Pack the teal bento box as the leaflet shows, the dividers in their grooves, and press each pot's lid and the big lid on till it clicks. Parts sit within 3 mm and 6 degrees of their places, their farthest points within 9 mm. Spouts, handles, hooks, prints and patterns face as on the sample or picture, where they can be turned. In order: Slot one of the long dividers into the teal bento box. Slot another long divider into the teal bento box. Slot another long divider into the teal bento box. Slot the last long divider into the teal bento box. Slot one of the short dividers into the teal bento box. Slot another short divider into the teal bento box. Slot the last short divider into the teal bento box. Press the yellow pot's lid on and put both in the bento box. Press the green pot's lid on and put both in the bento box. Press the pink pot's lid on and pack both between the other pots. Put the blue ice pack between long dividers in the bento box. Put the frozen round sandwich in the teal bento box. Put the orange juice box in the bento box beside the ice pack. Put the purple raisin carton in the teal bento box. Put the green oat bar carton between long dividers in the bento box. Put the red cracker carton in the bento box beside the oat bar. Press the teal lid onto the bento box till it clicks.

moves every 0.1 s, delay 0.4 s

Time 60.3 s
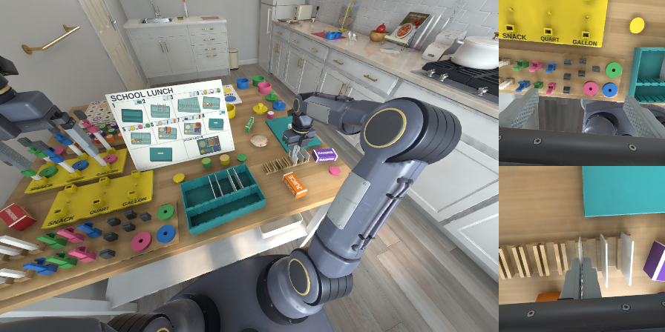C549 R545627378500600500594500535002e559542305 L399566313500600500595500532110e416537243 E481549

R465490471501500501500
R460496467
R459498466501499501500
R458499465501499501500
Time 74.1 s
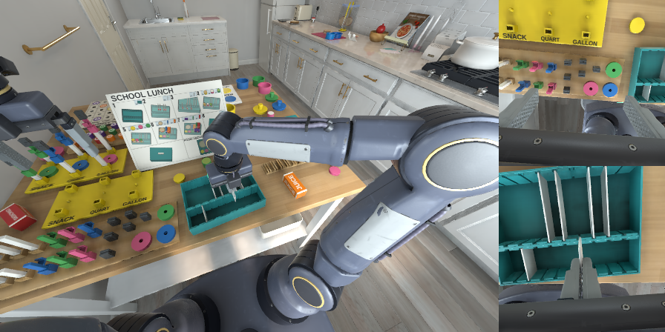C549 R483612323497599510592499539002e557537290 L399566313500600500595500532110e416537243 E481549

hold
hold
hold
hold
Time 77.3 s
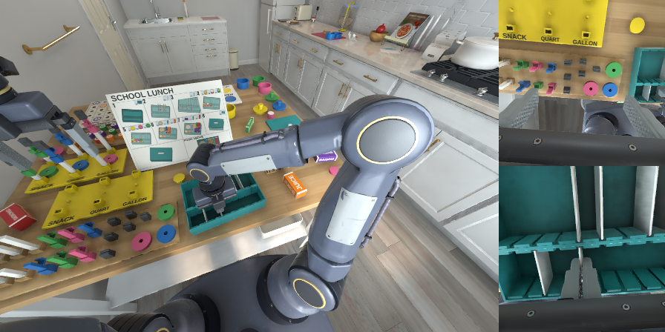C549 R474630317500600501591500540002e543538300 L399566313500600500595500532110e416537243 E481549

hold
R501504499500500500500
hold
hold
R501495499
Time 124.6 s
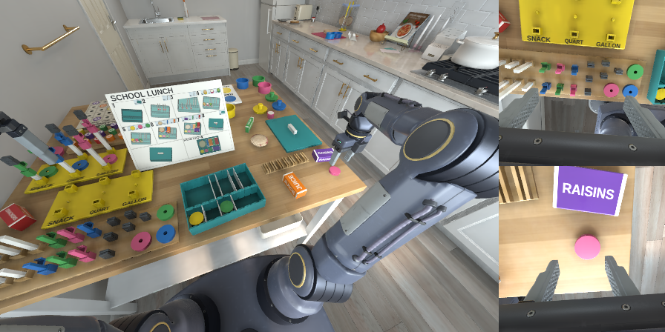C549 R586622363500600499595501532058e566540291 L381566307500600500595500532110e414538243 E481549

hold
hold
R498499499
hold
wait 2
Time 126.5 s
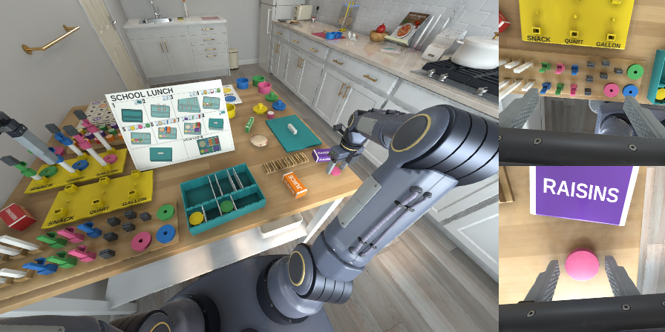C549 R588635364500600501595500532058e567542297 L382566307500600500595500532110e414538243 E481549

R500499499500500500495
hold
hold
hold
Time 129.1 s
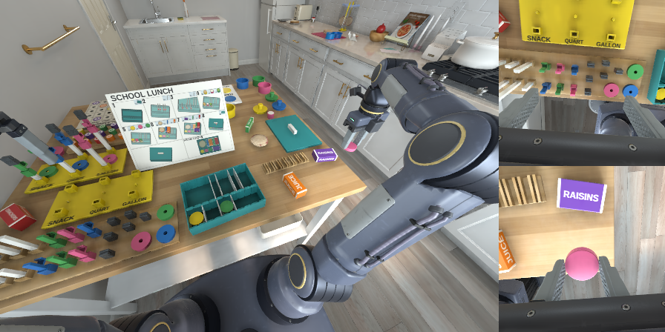C549 R588601364500600500595500531043e566539289 L382566307500600500595500532110e414538243 E481549

R500497499
hold
hold
hold
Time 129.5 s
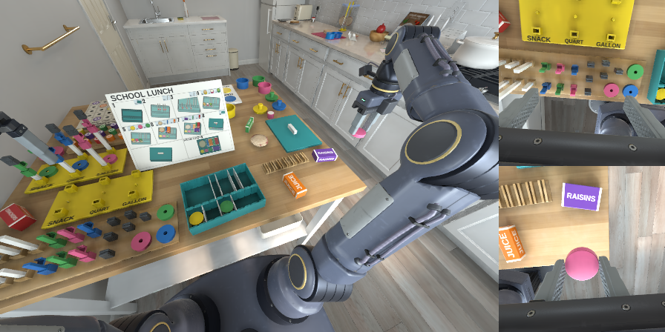C549 R588585364500600500595500532043e566539290 L382566307500600500595500532110e414538243 E481549

hold
hold
R501500499
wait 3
B500499500
B498496502
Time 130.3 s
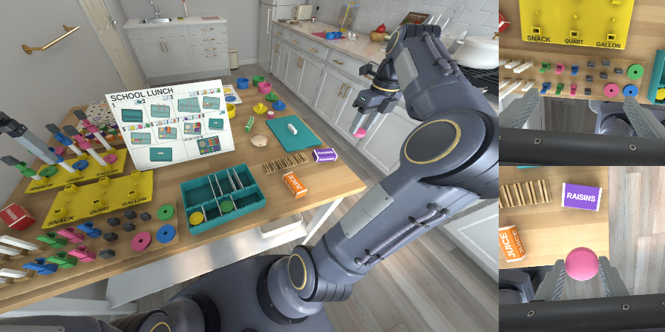C549 R588585364500600500595500532043e566539290 L382566307500600500595500532110e414538243 E481549

B497490504
B495484505
B493480507
B491475509
B490470511
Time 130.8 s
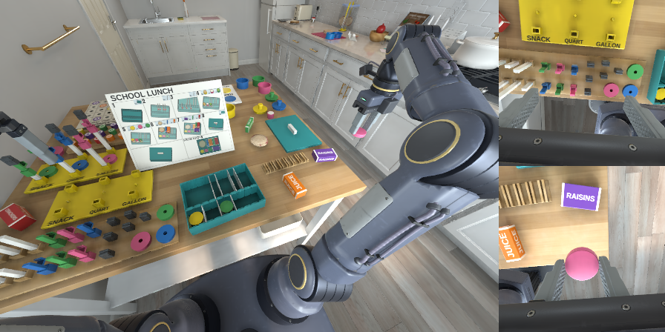C549 R588585364500600500595500532043e566539290 L382566307500600500595500532110e415538243 E481549

R501500499 B489465512
B487461514
B485456515
B485453516
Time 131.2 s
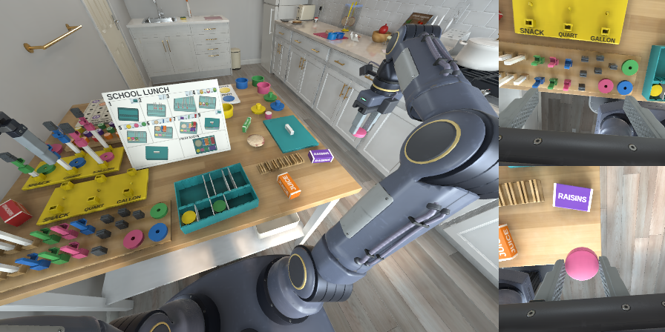C549 R588585364500600500595500532043e566539290 L382566307500600500595500532110e415538243 E481549

B484449518
B482446520
B481441521
B480438521
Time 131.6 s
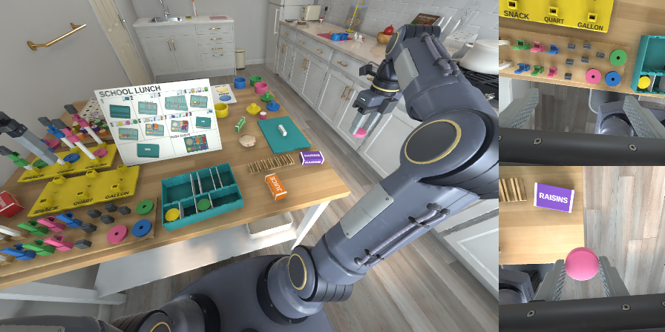C549 R588585364500600500595500532043e566539290 L382566307500600500595500532110e414538243 E481549

B479436522
B479434523
B479431525
B478430525
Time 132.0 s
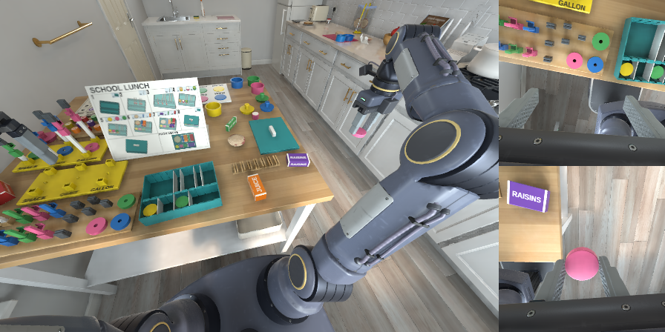C549 R588585364500600500595500532043e569539290 L382566307500600500595500532110e418538242 E481549

B477429525
B477428525
B477428525
B477427526
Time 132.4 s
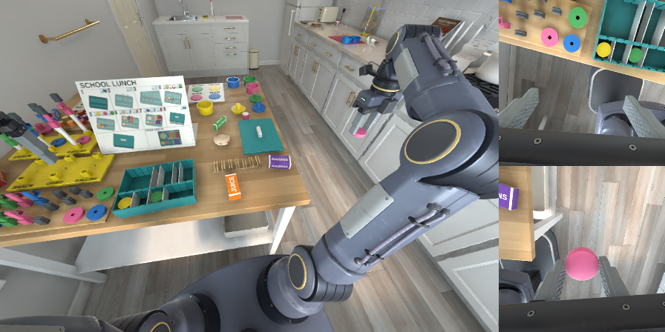C549 R588585364500600500595500532043e570539291 L382566307500600500595500532110e418538243 E481549

B477428526
B477429525
B478430524
B478430525
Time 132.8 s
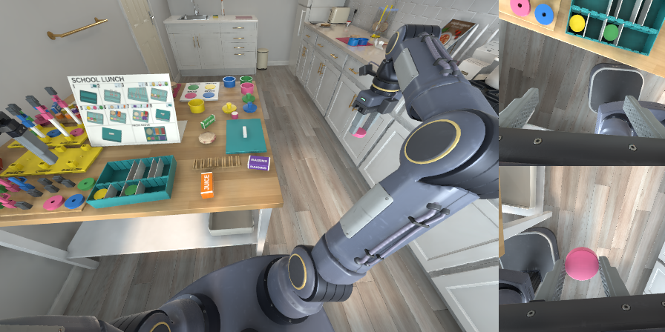C549 R588585364500600500595500532043e566539290 L382566307500600500595500532110e414538243 E481549

B479434523
B479435523
B480437522
B481440521
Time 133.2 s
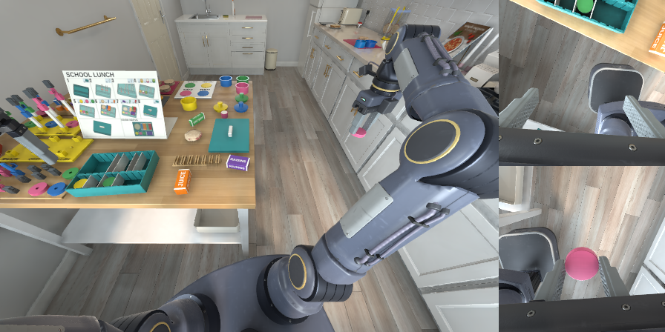C549 R588585364500600500595500532043e566539290 L382566307500600500595500532110e414538243 E481549

B481443520
B482446519
B484451518
B486456516
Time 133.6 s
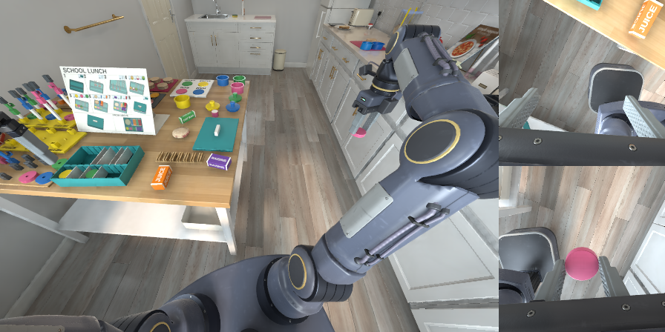C549 R588585364500600500595500532043e569539291 L381566307500600500595500532110e417538243 E481549

B487460514
B488463513
B489468511
B491473510
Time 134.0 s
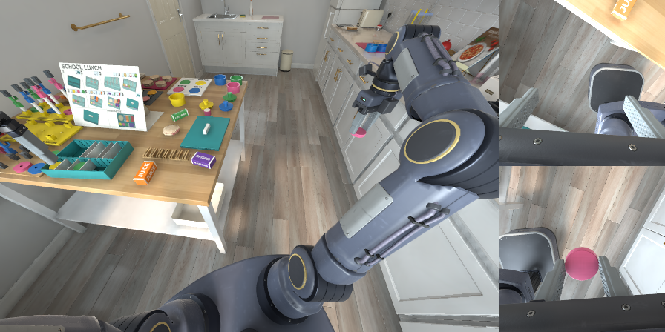C549 R588585364500600500595500532043e565539290 L381566307500600500595500532110e414538243 E481549

B493478508
B494483506
B496488504
B498494502
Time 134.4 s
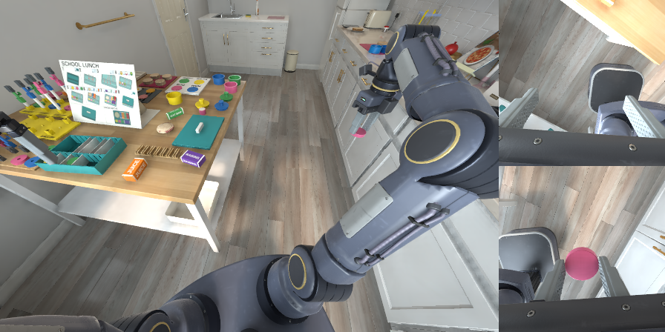C549 R588585364500600500595500532043e567539290 L381566307500600500595500532110e415538243 E481549

B500497501
B503496503
B507492507
B512486511
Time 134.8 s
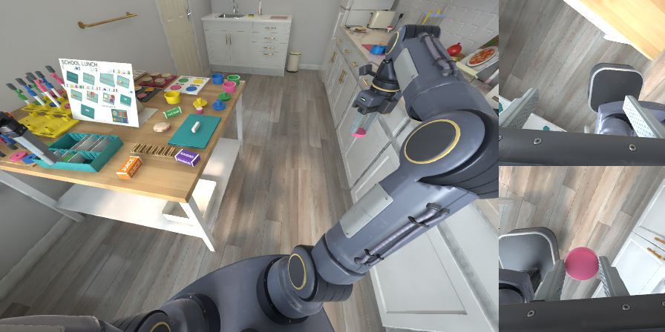C549 R588585364500600500595500532043e565539290 L381566307500600500595500532110e414538243 E481549

B516482513
B520477517
B523473521
B527468525
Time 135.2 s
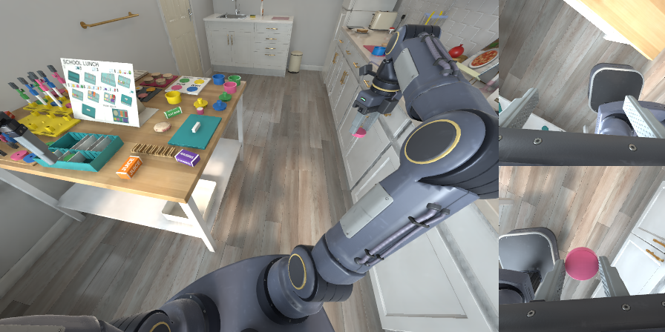C549 R588585364500600500595500532043e566539291 L382566308500600500595500532110e414538244 E481549

B531464528
B535461530
B538457533
B540454535
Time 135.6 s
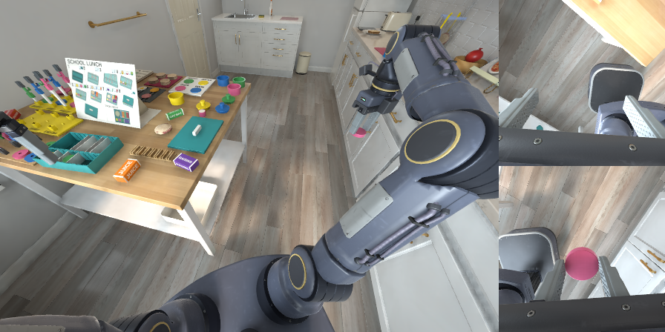C549 R588585364500600500595500532043e566539290 L382566307500600500595500532110e414538243 E481549

B543451538
B545450539
B547448540
B548446542
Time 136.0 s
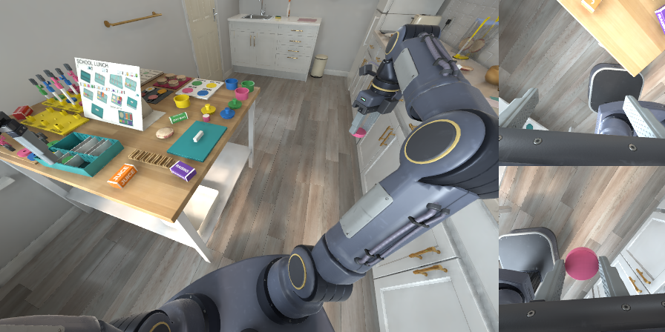C549 R588585364500600500595500532043e567539294 L381566307500600500595500532110e416538245 E481549

B548446542
B550445543
B551444543
B550444543
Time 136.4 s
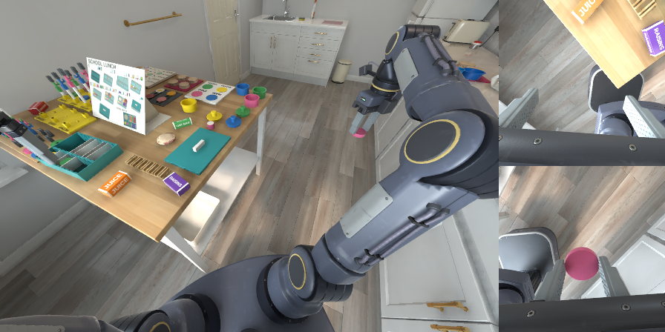C549 R588585364500600500595500532043e566539290 L382566308500600500595500532110e414538244 E481549

B550444544
B548446542
B547448541
B545449539
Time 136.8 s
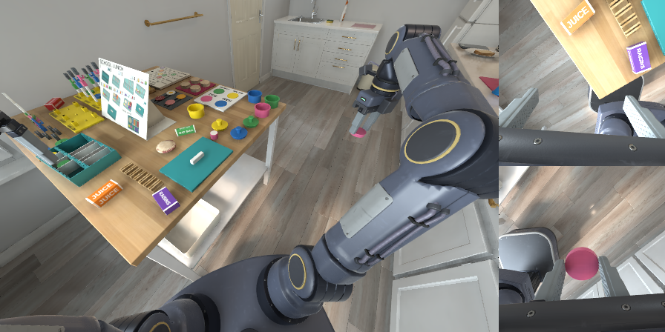C549 R588585364500600500595500532043e565539290 L381566307500600500595500532110e414538243 E481549

B544450539
B542453537
B540455535
B536459531
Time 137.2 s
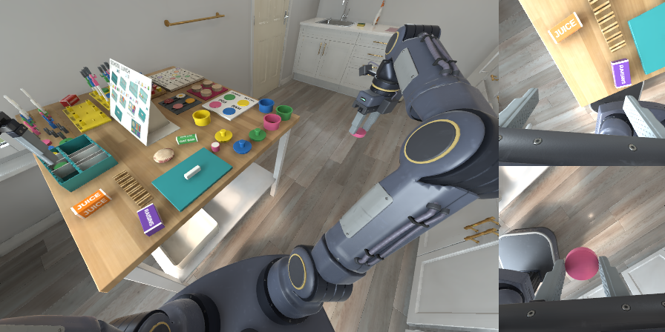C549 R588585364500600500595500532043e565539290 L381566307500600500595500532110e414538243 E481549

B534462529
B530466527
B526470524
B522474520
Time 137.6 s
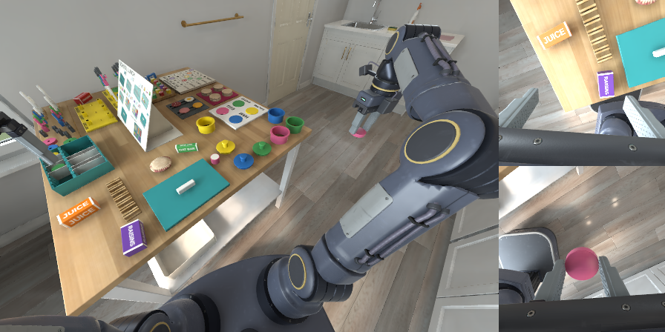C549 R588586364500600500595500532043e565539290 L381566307500600500595500532110e414538243 E481549

B519478516
B514483512
B510488509
B506493506
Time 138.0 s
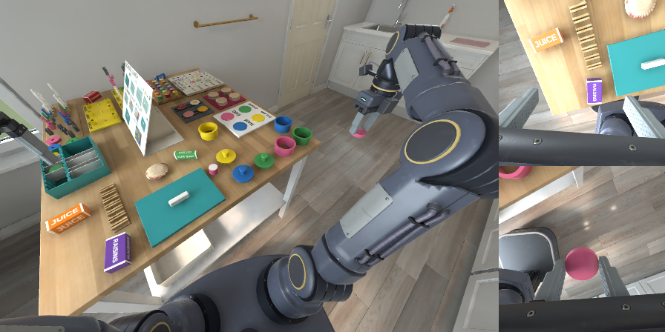C549 R588585364500600500595500532043e566539292 L382566307500600500595500532110e415538243 E481549

hold
hold
hold
hold
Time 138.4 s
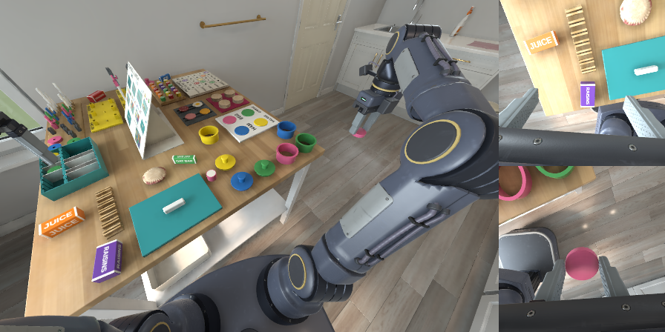C549 R588585364500600500595500532043e566539290 L382566307500600500595500532110e414538243 E481549

hold
R494501499
R486502498
R473504496
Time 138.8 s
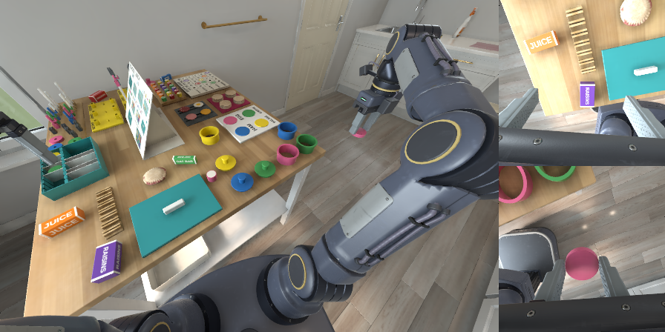C549 R588585364500600500595500532043e566539290 L382566307500600500595500532110e414538243 E481549

R461507496
R451509496
R446511495
R444511495
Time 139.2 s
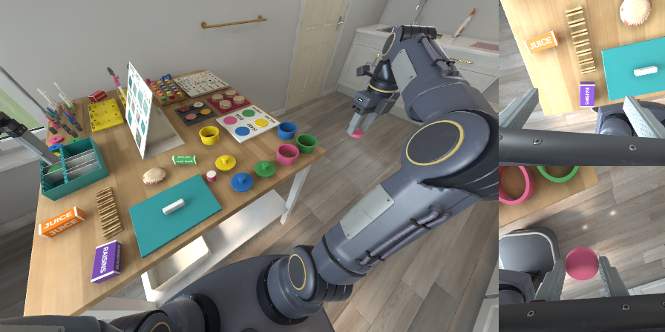C549 R585586364500600500595500532043e566539289 L381566307500600500595500532110e414538243 E481549

R445510495
R445510495
R444511494
R445511495
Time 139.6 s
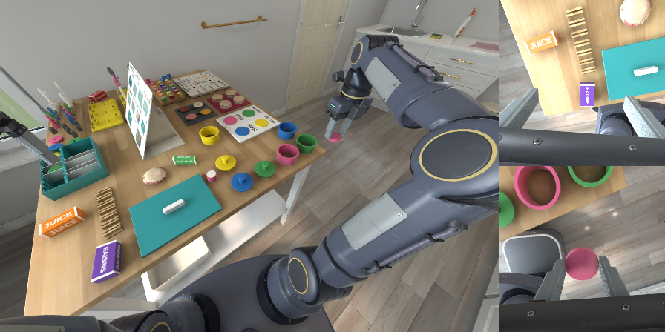C549 R566590363500600500595500532043e565538285 L382566307500600500595500532110e414538243 E481549

R444512495
R444511496
R445511495
R445511495
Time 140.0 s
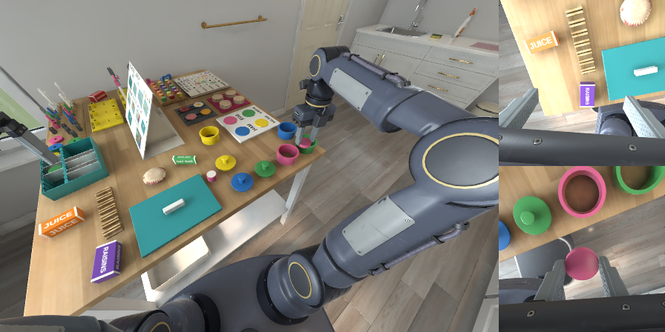C549 R542595361500600500595500531043e564538286 L382566307500600500595500532110e414538243 E481549

R445511495
R445511496
R446510496
R445511495
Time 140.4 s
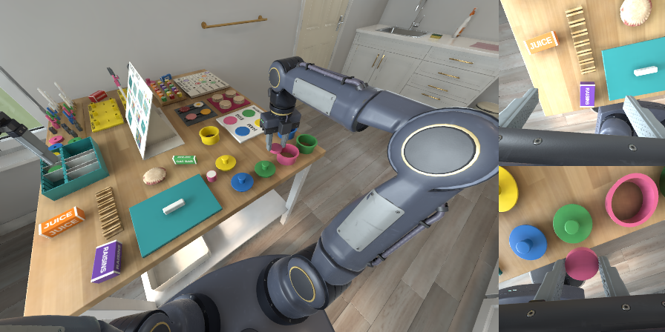C549 R518600359500600500595500531043e559538293 L382566307500600500595500532110e414538243 E481549

R446511495
R446513495
R448516496500499500500
R455522496
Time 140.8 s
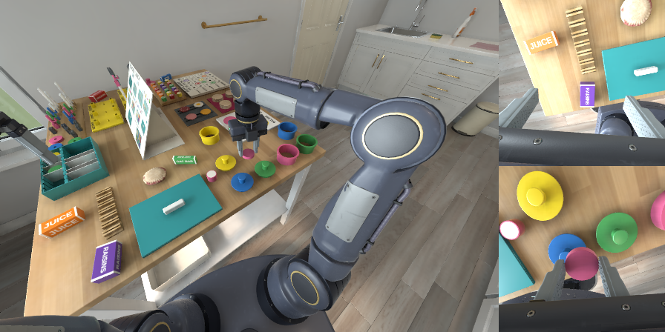C549 R494605358500600500595500531043e549539302 L382566307500600500595500532110e414538243 E481549

R466526497
R481523498
R493516499
R499508499
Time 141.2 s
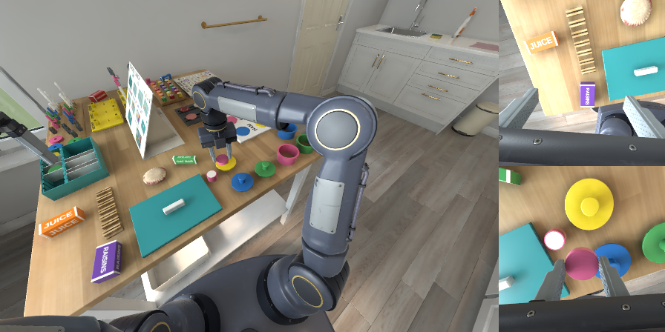C549 R474610356500600500595500532043e534543311 L382566307500600500595500532110e414538243 E481549

hold
hold
hold
hold
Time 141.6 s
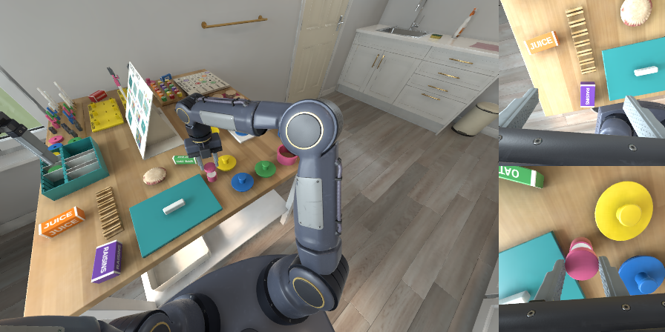C549 R461620355500600500595500532043e526546314 L382566307500600500595500532110e415538243 E481549

hold
R502498500
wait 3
R502502498503500501500
R502505498506500502500
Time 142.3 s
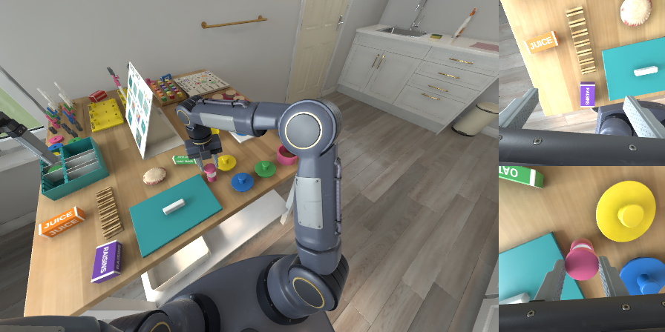C549 R461621355500600500595500532043e526546315 L382566307500600500595500532110e415538243 E481549

R501508497509500504500
R500510497511500504500
R501508497509500503500
R502507497505500502500
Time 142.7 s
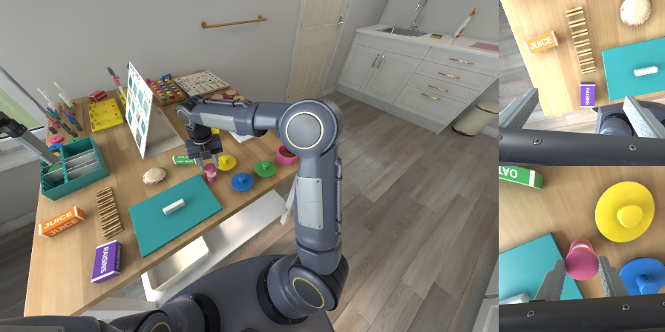C549 R461621355500600501595500532043e527546314 L382566307500600500595500532110e415538243 E481549

R501506498
R501506500
R500503502
R500501503
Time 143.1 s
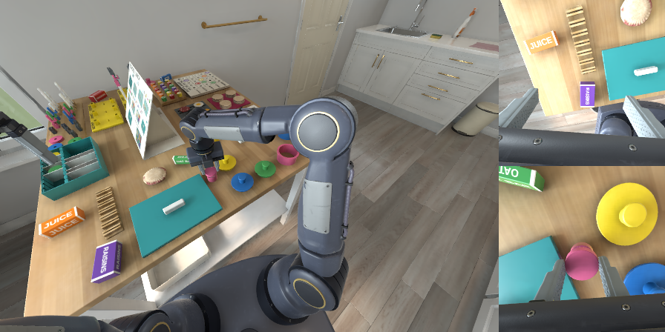C549 R461625354495599515595500532043e530543310 L382566307500600500595500532110e414538243 E481549

R500501502496500499500
R500502501492500497500
R500502500490500497500
R501502499491500497500
